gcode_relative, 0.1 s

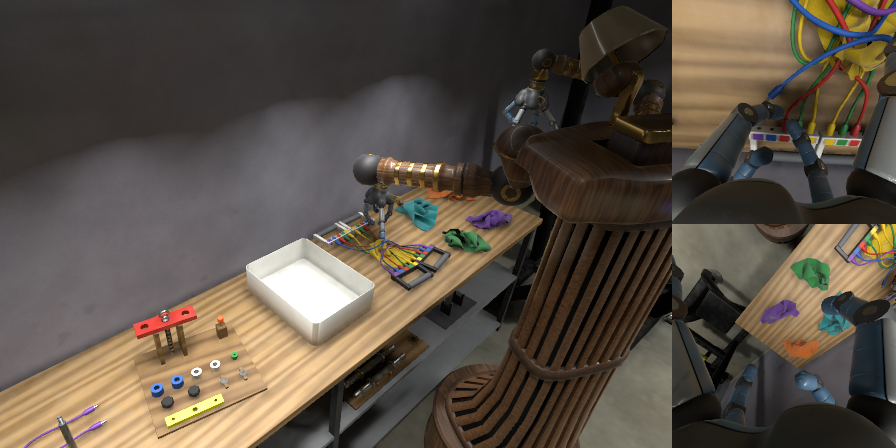R 570 -152 526, 0 0 -100, 88 47 0, 163, tips 0 -148 155, 79 1 179, 0 35 132, -80 0 179. L 707 383 71, -1 0 -100, -98 19 1, 163, tips 0 149 155, 15 1 179, 0 -34 132, -17 0 179. Base. Camera -899 1087 1170, 80 -25 -54, -27 -96 5

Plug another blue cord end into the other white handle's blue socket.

T1 G91 G1 X0.0 Y-0.3 Z0.0 A0.0 B0.0 C0.0 S162.7
T2 G91 G1 X2.8 Y-6.4 Z-1.3 A-0.1 B-0.2 C-1.3 S163.2
